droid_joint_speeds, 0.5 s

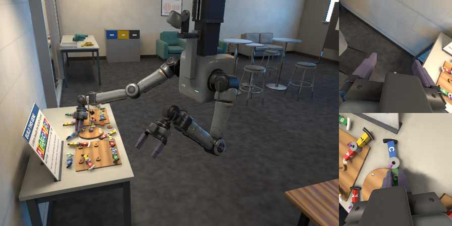R joints 53 13 50 33 -6 -81 -59, 680 -456 30, 35 41 -84, 44 -87 -24, 17. L joints 14 12 2 123 -11 -89 26, 573 314 248, 73 18 -65, 24 -97 0, 94. Torso joints 407. Base. Camera 1034 1157 854, -52 -75 -40, -83 55 4

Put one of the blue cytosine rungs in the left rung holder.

[-0.03, -0.15, -0.23, 0.52, 0.05, -0.28, 0.17, 1.00, 0.00, 0.00, 0.00, 0.00, 0.00, 0.00, 0.00, 0.00, 0.000, 0.000, 0.000, 0.000]
